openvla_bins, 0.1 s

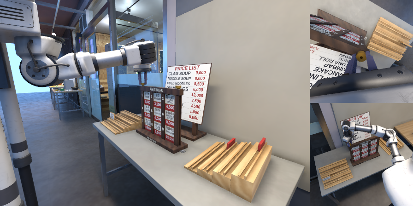R -80 -136 978, 2 98 19, -96 -3 28, 27. Base. Camera 391, -1 -98 -18

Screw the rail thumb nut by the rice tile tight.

128 128 128 130 170 138 0 128 128 128
